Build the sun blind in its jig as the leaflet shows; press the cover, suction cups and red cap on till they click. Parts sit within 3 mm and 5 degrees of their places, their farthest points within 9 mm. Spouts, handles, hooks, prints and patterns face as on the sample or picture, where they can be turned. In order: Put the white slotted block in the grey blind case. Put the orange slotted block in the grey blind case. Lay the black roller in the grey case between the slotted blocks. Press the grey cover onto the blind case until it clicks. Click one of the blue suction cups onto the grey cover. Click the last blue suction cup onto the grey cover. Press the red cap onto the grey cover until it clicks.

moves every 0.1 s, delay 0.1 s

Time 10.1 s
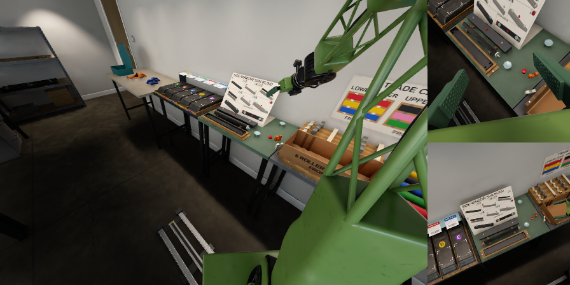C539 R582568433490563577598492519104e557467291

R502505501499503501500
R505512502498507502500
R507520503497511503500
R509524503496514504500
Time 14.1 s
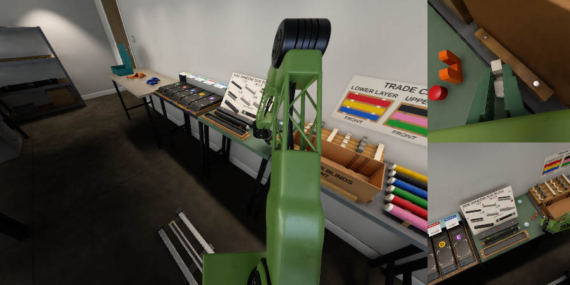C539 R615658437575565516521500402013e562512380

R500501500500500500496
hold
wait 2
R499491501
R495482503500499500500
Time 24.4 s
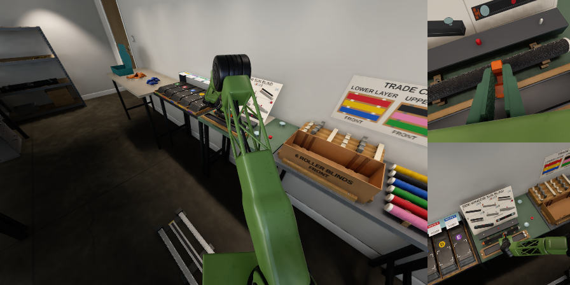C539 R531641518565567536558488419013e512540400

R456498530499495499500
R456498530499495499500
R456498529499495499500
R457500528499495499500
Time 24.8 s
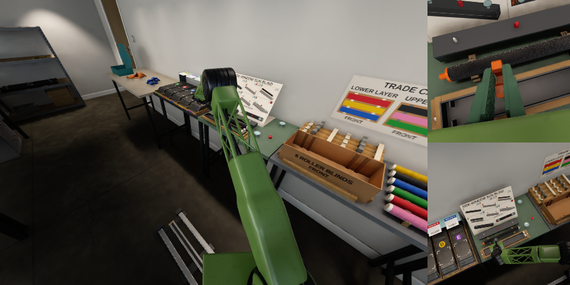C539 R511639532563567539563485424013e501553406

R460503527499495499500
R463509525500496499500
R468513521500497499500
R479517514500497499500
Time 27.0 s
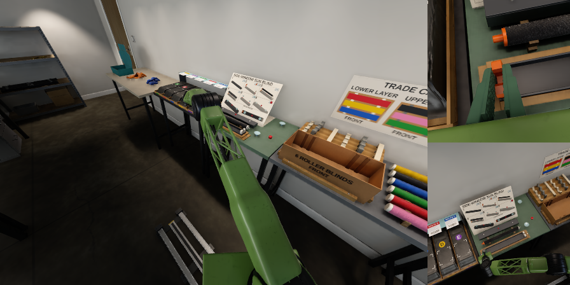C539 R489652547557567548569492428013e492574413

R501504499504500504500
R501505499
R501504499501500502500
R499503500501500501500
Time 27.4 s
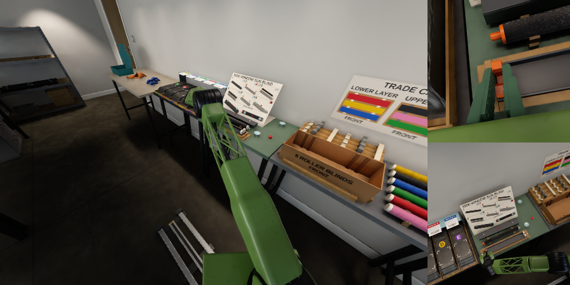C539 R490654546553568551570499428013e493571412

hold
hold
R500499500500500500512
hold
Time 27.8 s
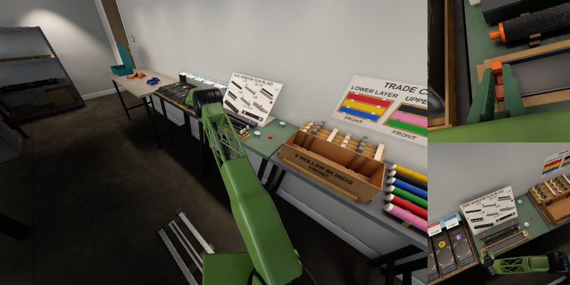C539 R490654546553568551569500428013e493571412

hold
R500498500
R500489500
R502480499500498499500
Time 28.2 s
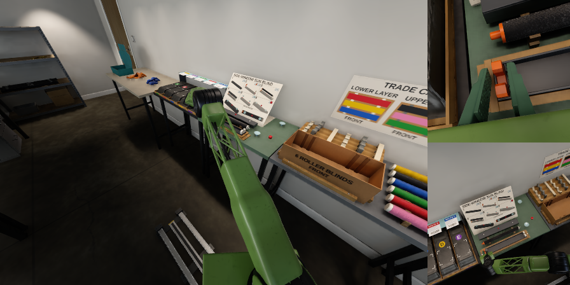C539 R490654546553568551569500428025e493571412

R508476497500492498500
R514476496500487497500
R518479495501484496500
R518484495501482496500
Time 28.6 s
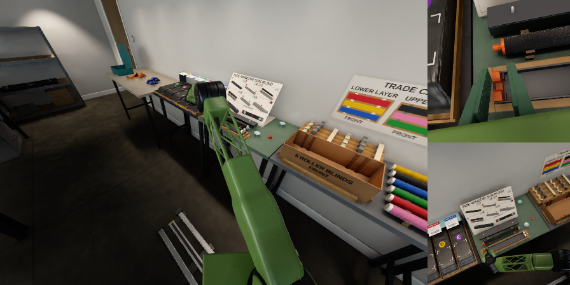C539 R494643545548566558579497438025e499555406

R518487495500481498500
R517487494500481499520
R517489493500482499500
R516490493500482499500
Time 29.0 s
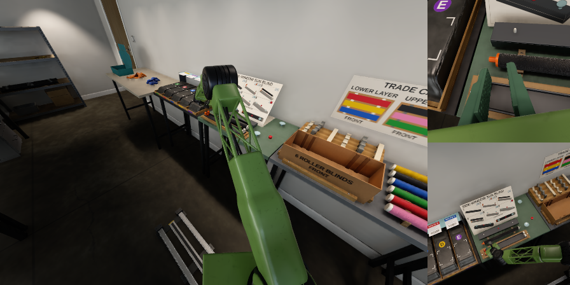C539 R501638543534563569591495460026e507543401

R517491493500481500500
R517491493500481501500
R517490492499482501500
R517492492499482501500
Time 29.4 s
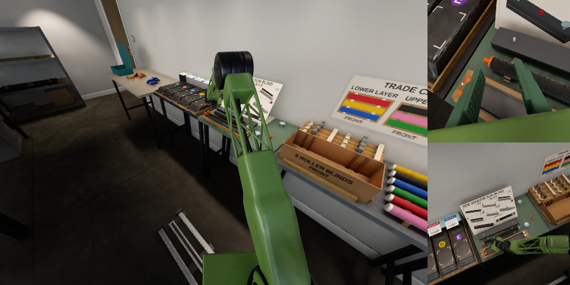C539 R509633539511563577599494490045e522530395

R517491491499481501500
R518492490499481501500
R517491490499482502500
R517492490499482502500
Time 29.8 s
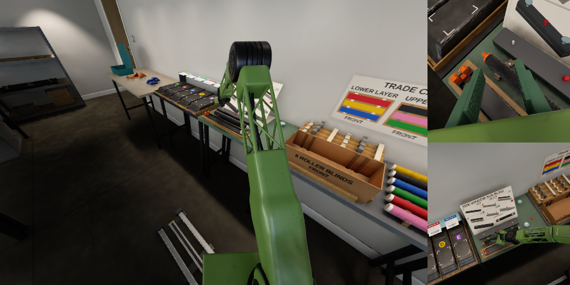C539 R515630536492564576599495515045e532525392

R518493489498481502500
R518493489498481501500
R518494489498481501500
R517496489498481501500
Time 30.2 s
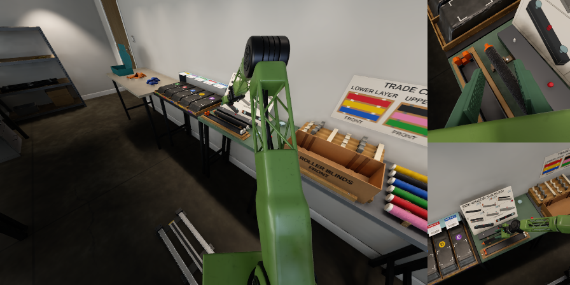C539 R523626531470565570591497541045e544522391

R518498490498482501500
R517500491498484500500
R512506493498488500500
R507509495499492500500
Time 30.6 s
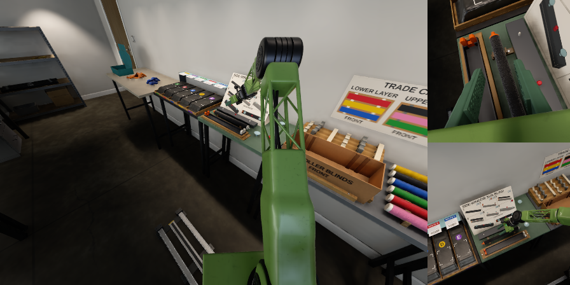C539 R531626526452567556575500566045e556524392

R503507498
hold
hold
hold
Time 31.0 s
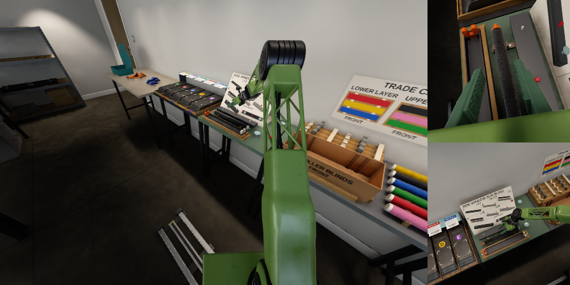C539 R532628525449567553572500569045e557525393

hold
hold
R500509500
R500519500
R500530501
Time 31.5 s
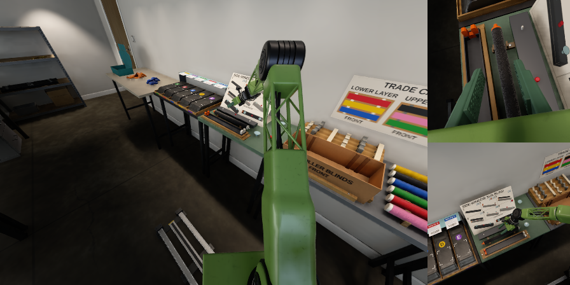C539 R532630525449567553572500569045e557526395

R500536500
R500540500
R500540500
R500533500
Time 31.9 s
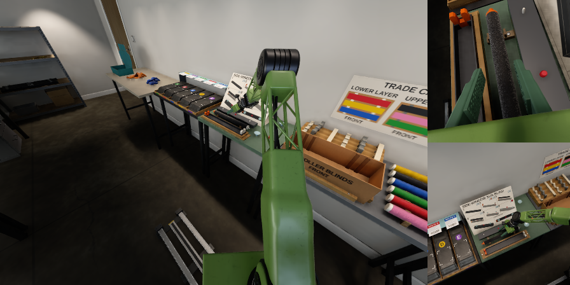C539 R532644525449567553572500569045e558532399

R500525500
R500515500
R500509500500500500486
R500505499
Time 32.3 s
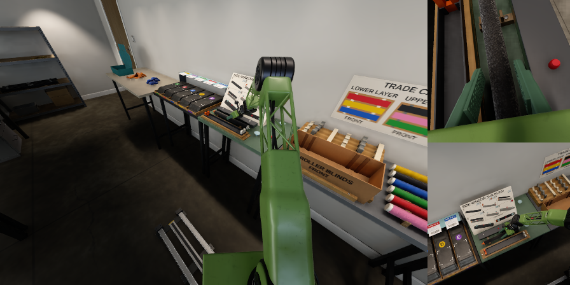C539 R532656525449567553572500569045e558539404

hold
hold
R500500500
hold
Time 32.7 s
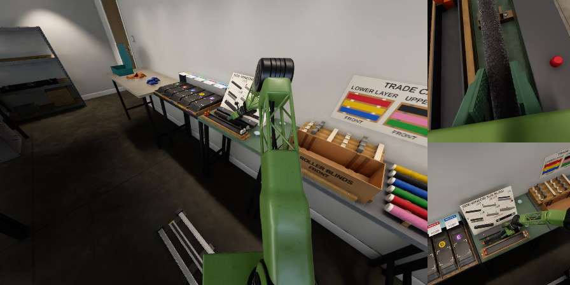C539 R533657525449567553572500569034e558539404

R500500500500500500496
hold
hold
R500490500
R498480498
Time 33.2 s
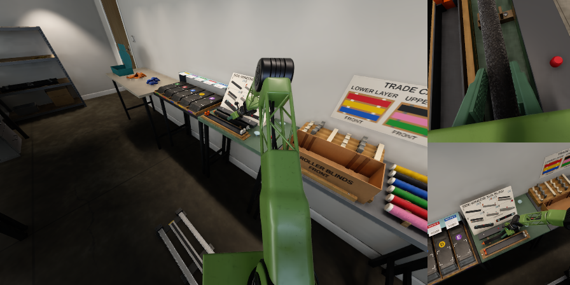C539 R532656525449567553572500569034e558538403

R490474489
R480475480
R472479473
R469488470
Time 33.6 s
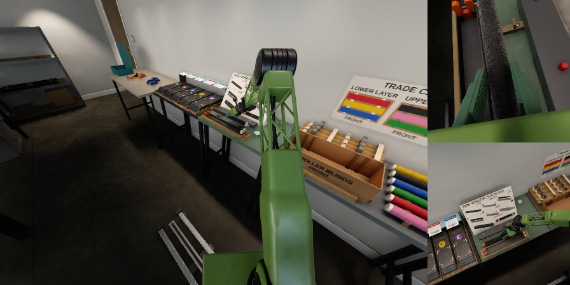C539 R525645518449567554572500569034e553528396

R476500477
R486506486
R494507494
hold
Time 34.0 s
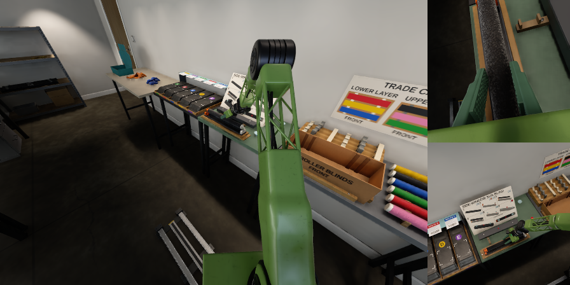C539 R517646510449567554572500569034e549524393

hold
hold
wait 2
R500502500
R500504501
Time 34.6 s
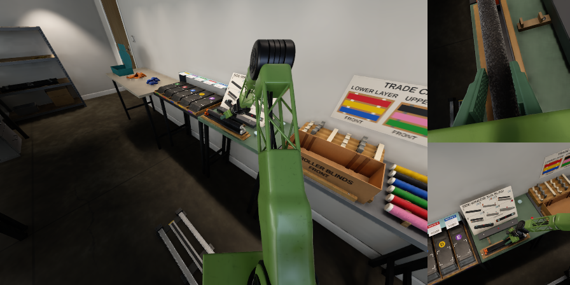C539 R517646510449567553572500569034e549524393

R500506501
R500506500
R500505500
R500505500
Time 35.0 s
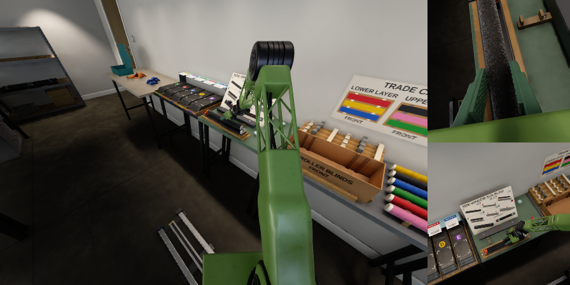C539 R517649511449567553572500569034e549525394

R500506500
R500506500
R500505500
R500504500
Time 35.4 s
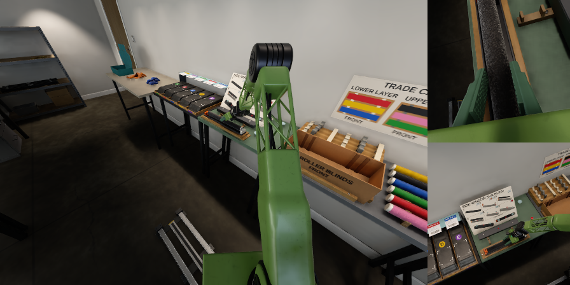C539 R517652511449567553572500569034e549527395

R500505500
R500505500
R500505500
R501504500
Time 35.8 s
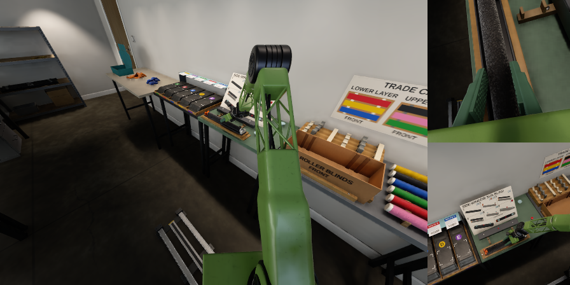C539 R517654511449567553572500569034e549528396

hold
hold
hold
R500499500500500500510
R500499500500500500506
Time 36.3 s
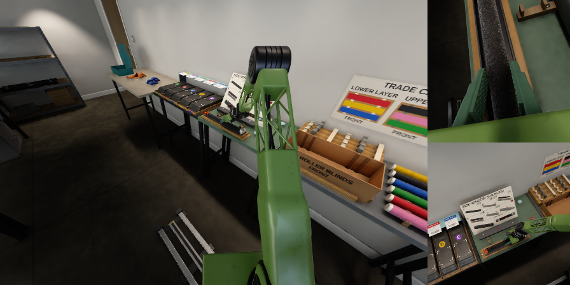C539 R518655511449567553572500569034e549529397

hold
R500498500
R500490500
R501481500
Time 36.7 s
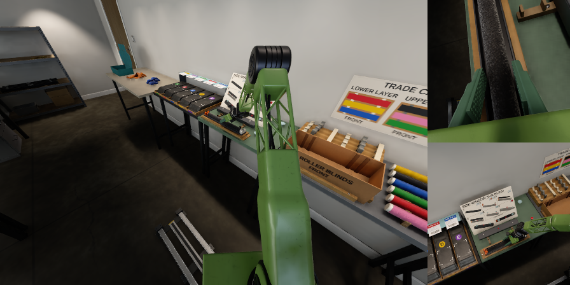C539 R518654511449567553572500569040e549528396

R506474505
R513474513500500500535
R524482522
R531491529500501501500
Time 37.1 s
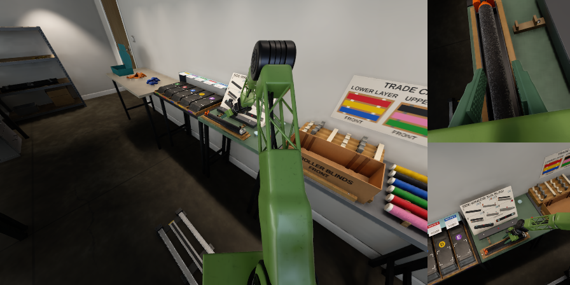C539 R522643515449567553572500569046e552526394

R536497533
R537499535
R536503533501501500500
R532507529
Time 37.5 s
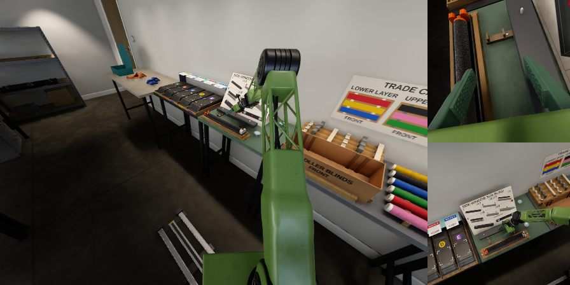C539 R537642529449567554573500569075e562535401

R522510521
R513512512
R505508505
hold
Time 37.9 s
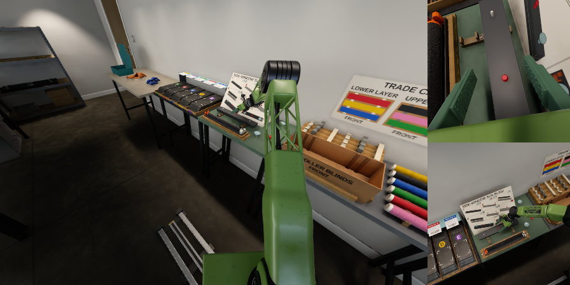C539 R546646536449567554573500568075e565542405

hold
hold
R499510500
R499519500
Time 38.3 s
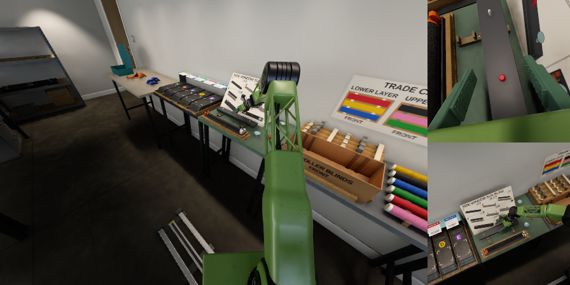C539 R546648537449567555573500568075e566543406

R500523501
R500520500
R500515500
R500510500500500500476
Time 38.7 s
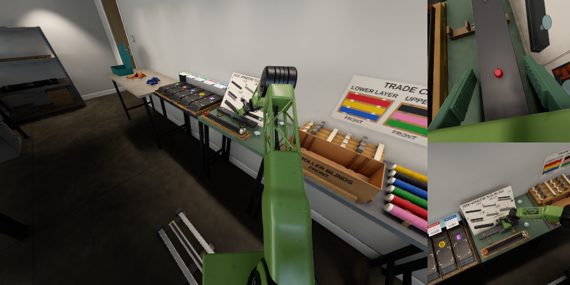C539 R546657537449567555573500568075e566548409

R500505500
hold
R500501500
hold
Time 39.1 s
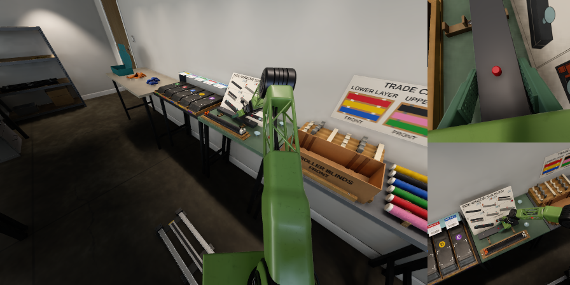C539 R546658537449567555573500568058e566548409

hold
hold
R500500500500500500490
hold
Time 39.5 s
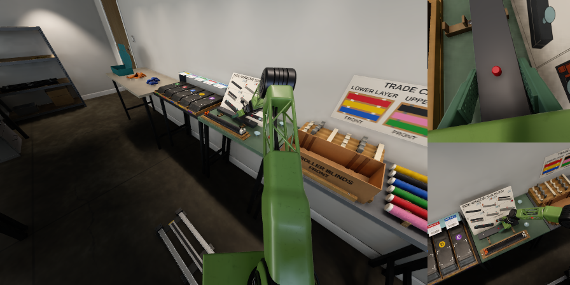C539 R546658537449567555573500568057e566548409

hold
R500491500
R498482499
R491474491
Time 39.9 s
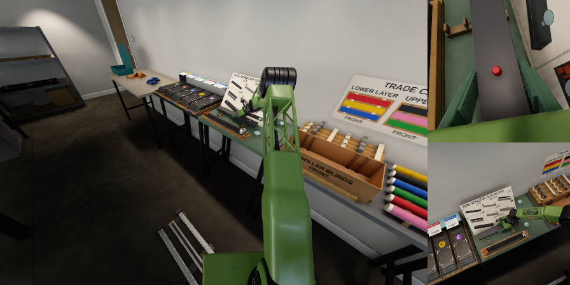C539 R546654537449567555573500568057e566546408

R483475483
R475478476
R469484471499499499500
R466488468
